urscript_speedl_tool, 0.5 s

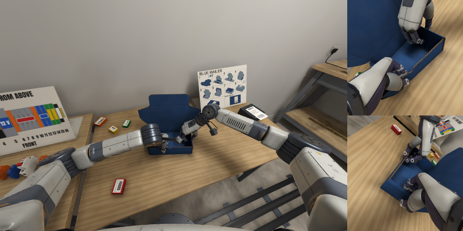R 88 573 380, 6 100 2, -99 6 -10, 14, tips 15 30 123, 21 58 124, 4 59 124, -13 60 121, -27 58 109. L -51 569 307, 0 97 -23, -17 -22 -96, 0, tips 15 -42 124, 21 -55 125, 5 -53 124, -12 -48 121, -27 -51 110. Base. Head 0 45. Camera 616, 0 71 71, 100 0 0

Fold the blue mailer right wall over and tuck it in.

speedl(in_tool([0.001, -0.001, 0.001, -0.21, 0.00, -0.10]), a=5) # right
rq_move(255) # right
set_thumb([0.002, 0.016, -0.005]) # right
set_index([-0.001, -0.011, -0.002]) # right
set_middle([0.000, -0.011, -0.002]) # right
set_ring([0.002, -0.002, -0.001]) # right
set_little([0.000, -0.004, 0.000]) # right
speedl(in_tool([0.000, 0.000, 0.000, 0.00, 0.00, 0.00]), a=5) # left
rq_move(255) # left
set_thumb([0.000, 0.000, 0.000]) # left
set_index([0.000, 0.000, 0.000]) # left
set_middle([0.000, 0.000, 0.000]) # left
set_ring([0.000, 0.000, 0.000]) # left
set_little([0.000, 0.000, 0.000]) # left
set_base([0.000, 0.000, 0.000])
set_head([0.00, 0.00])
